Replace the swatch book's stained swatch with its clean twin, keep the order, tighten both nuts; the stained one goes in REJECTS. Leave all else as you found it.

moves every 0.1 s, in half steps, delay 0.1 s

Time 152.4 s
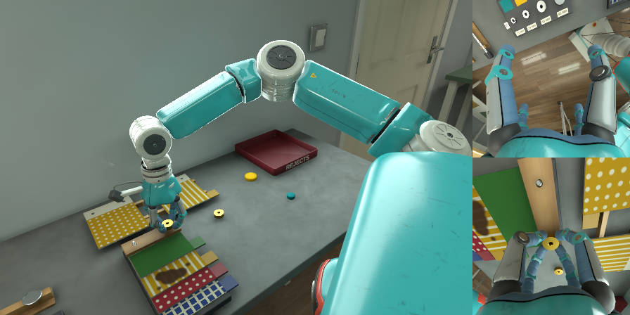C529 R458612384500600500522500598023t500482624i517500624m500518624r480500623e521536410 L426546276500600501547500588126t500573623i573500623m500427623r427500623e458526220

R502498500500396500500t500513494i487500492m500484493r516500493
R502496500502394500500r514500494
R502496500500394500500e500516510
R502496500500396500500
R502496500500396500500t500512494i487500493r514500493
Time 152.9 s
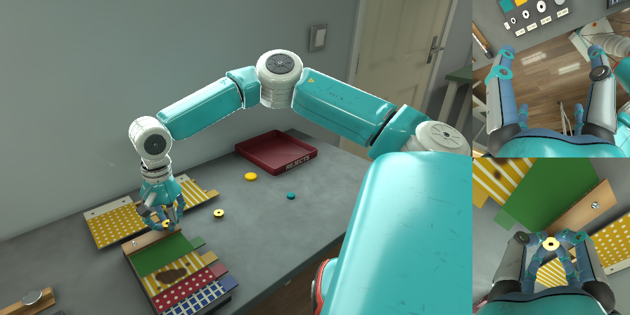C529 R458612384500600500430500571019t500484623i516500622m500516623r483500623e521541413 L426546276500600501547500588126t500573623i573500623m500427623r427500623e458526220

R502496500500394502500m500485492e500514508
R502496500500394502500t500513494i486500493m500484492r515500493
R500494500502396500500t500513493i485500492m500483491r516500492
R500496500500396500500t500514493e496512502
R502496500500394500500i484499492m500482491
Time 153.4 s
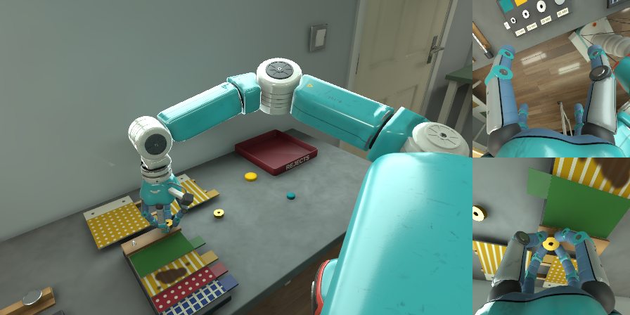C529 R458612384500600500402501480019t500484623i516500622m500516623r483500623e521545415 L426546276500600501547500588126t500573623i573500623m500427623r427500623e458526220

R502494500500394502500t500515493i483499491r518500491
R502496500500394500500m500481490e500510504
R502496498500396500500t500515492r518499490
R502496498502396500500i482499490
R502496498500394500500e502508504
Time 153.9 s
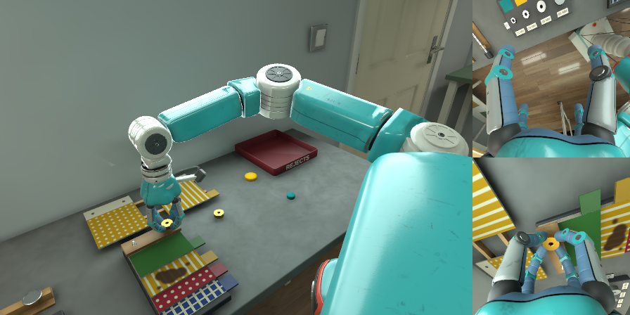C529 R458612384500600500473500404019t500484623i516500622m500516623r483500623e521549417 L426546276500600501547500588126t500573623i573500623m500427623r427500623e458526220

R502496498500394500500
R502496498500394502500
R502494498500394502500
R502494498500394500500e498506500
R502496498500396500500
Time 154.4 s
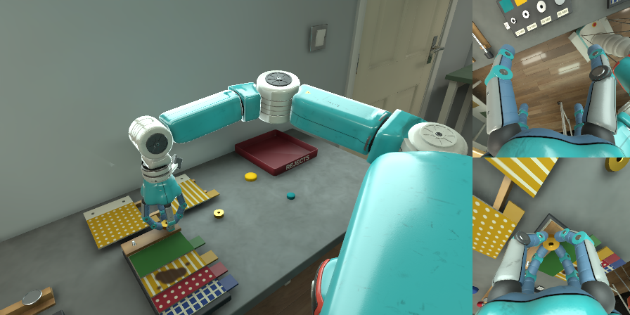C529 R458612384500600500559500419019t500484623i516500622m500516623r483500623e521552418 L426546276500600500547500588126t500573623i573500623m500427623r427500623e458526220

R502496498500396500500
R502494498500394500500e502506502
R502494498502394502500
R502494498502402502500
R502496498500440500500
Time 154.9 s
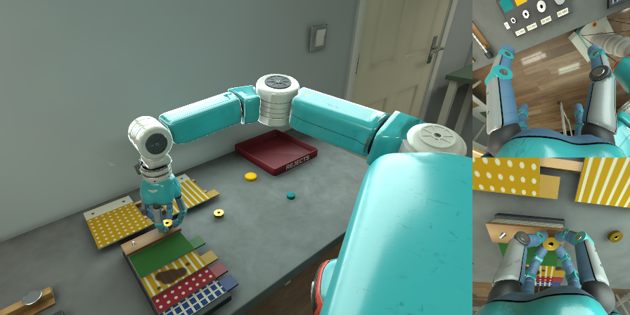C529 R457612384500600500600500504019t500484623i516500622m500516623r483500623e521554418 L426546276500600500547500588126t500573623i573500623m500427623r427500623e458526220

R502496498500478500500
hold
hold
R502494500500510500500t500511494i487499493m501485493r514499493
R502494500500524500500t500504498i495500498m500495498r505500498
